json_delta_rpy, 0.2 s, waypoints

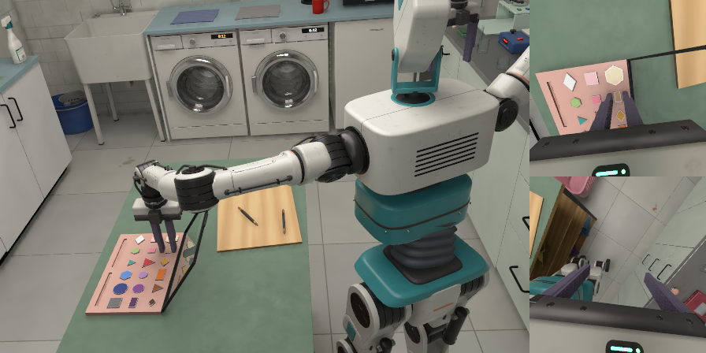R 315 -307 392, 0 0 -100, 0 -100 0, 128. L 325 623 24, 0 0 -100, -42 -91 0, 24. Base. Camera -816 691 963, 79 -27 -55, -37 -92 -8

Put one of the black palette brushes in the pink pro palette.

{"right": {"position": {"x": 0.1, "y": -0.5, "z": 0.0}}, "left": {"position": {"x": 1.9, "y": -0.7, "z": 4.0}, "rotation": {"roll": -1.0, "pitch": 0.0, "yaw": 0.0}}}
